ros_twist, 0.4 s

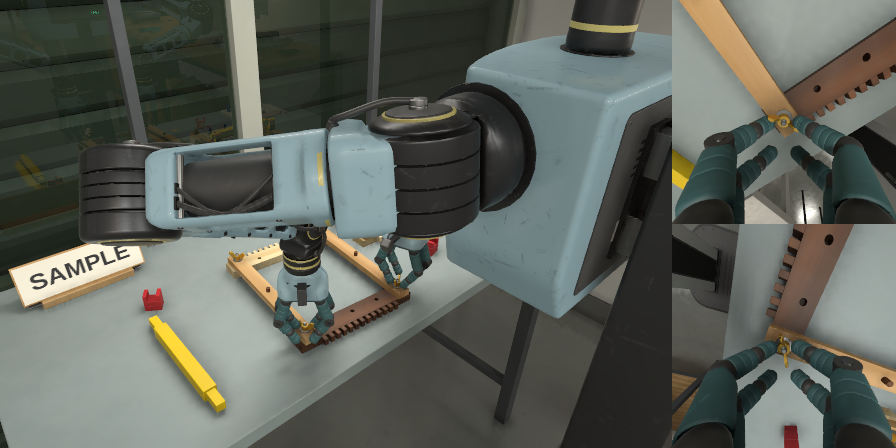R 355 -91 47, 0 1 -100, 96 28 1, 13, tips 18 -14 131, 19 15 131, -19 15 131, -19 -16 131. L 353 156 51, 0 -1 -100, -63 -78 1, 17, tips 20 16 131, 19 -17 132, -19 -15 131, -19 15 131. Base. Camera -173 542 641, 65 -57 -50, -65 -76 1

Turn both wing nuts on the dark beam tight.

right_twist: {linear: {x: 0.000, y: 0.000, z: 0.000}, angular: {x: 0.00, y: 0.00, z: 0.00}}
right_gripper: {position: 0.016}
right_thumb: {thumb_x: 0.001, thumb_y: -0.002, thumb_z: -0.001}
right_index: {index_x: 0.000, index_y: 0.000, index_z: 0.000}
right_middle: {middle_x: 0.000, middle_y: 0.000, middle_z: 0.000}
right_ring: {ring_x: 0.000, ring_y: 0.000, ring_z: 0.000}
left_twist: {linear: {x: 0.006, y: 0.008, z: 0.002}, angular: {x: 0.00, y: 0.00, z: -0.51}}
left_gripper: {position: 0.002}
left_thumb: {thumb_x: -0.004, thumb_y: -0.003, thumb_z: -0.002}
left_index: {index_x: 0.000, index_y: 0.003, index_z: 0.000}
left_middle: {middle_x: 0.000, middle_y: 0.000, middle_z: 0.000}
left_ring: {ring_x: 0.000, ring_y: 0.000, ring_z: 0.000}
cmd_vel: {linear: {x: 0.000, y: 0.000}, angular: {z: 0.000}}
